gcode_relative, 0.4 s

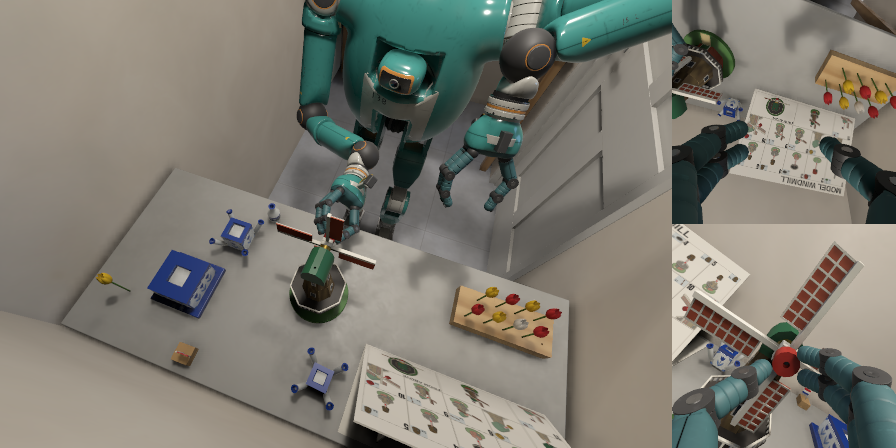R 562 -27 204, 100 0 6, -4 -78 63, 22, tips 0 -20 145, 12 20 147, -12 19 147. L 473 201 333, 55 6 -83, -23 97 -9, 63, tips 0 41 145, 12 -40 147, -12 -40 147. Base. Camera 850 64 832, -44 -13 -89, -34 94 3

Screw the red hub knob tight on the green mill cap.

T1 G91 G1 X-0.2 Y-1.6 Z-1.9 A-47.7 B-2.2 C-2.6 S30.0
T1 M100 (thumb) 0.0 -1.2 -0.1
T1 M100 (index) 0.0 1.3 -0.1
T1 M100 (middle) 0.0 1.5 0.0
T2 G91 G1 X0.0 Y0.0 Z0.0 A0.0 B0.0 C0.0 S64.2
